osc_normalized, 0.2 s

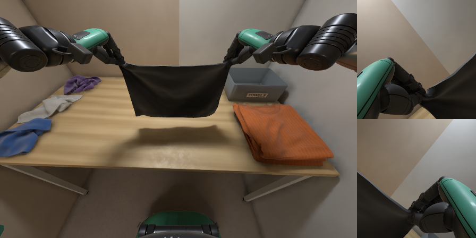R 547 -168 334, 54 20 -82, 76 30 58, 0, tips 16 41 125, 21 54 127, 3 47 125, -13 47 122, -28 49 110. L 541 194 336, 55 -18 -81, -77 26 -58, 0, tips 13 -45 123, 22 -52 126, 4 -49 126, -12 -47 122, -28 -49 109. Base. Head 0 40. Camera 138 0 496, 68 0 -73, 0 -100 0

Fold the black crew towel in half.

[0.000, 0.000, 0.000, 0.000, 0.000, 0.000, 0.99, 0.000, 0.000, 0.000, 0.000, 0.000, 0.000, 0.000, 0.000, 0.000, 0.000, 0.000, 0.000, 0.000, 0.000, 0.000, 0.000, 0.000, 0.000, 0.000, 0.000, 0.000, 1.00, 0.000, 0.000, 0.000, 0.000, 0.000, 0.000, 0.000, 0.000, 0.000, 0.000, 0.000, 0.000, 0.000, 0.000, 0.000, 0.000, 0.000, 0.000, 0.000, 0.000]
